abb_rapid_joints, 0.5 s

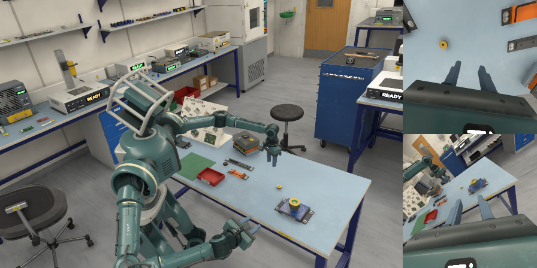R joints 32 67 -43 107 127 -32 136, 495 -197 1013, 48 82 -31, 76 -56 -32, 36. L joints 74 44 -79 62 80 -85 51, 566 364 899, -1 1 -100, -56 83 1, 41. Torso joints 428. Base. Camera 562 -984 1883, -24 84 -50, 97 21 -12
T_ROB_R: MoveAbsJ [32.1,67.4,-43.3,107.4,127.5,-31.6,136.4], vmax, fine, tool0;
T_ROB_R: g_MoveTo 36.1;
T_ROB_L: MoveAbsJ [73.8,44.3,-79.0,61.8,79.9,-84.8,50.8], vmax, fine, tool0;
T_ROB_L: g_MoveTo 41.1;
Set_torso [427.7];
Set_base [0.0,0.0,0.0];

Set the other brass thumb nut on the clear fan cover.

T_ROB_R: MoveAbsJ [32.1,67.4,-43.2,107.4,127.5,-31.7,136.4], vmax, fine, tool0;
T_ROB_L: MoveAbsJ [70.9,27.4,-79.6,44.8,76.9,-79.4,43.6], vmax, fine, tool0;
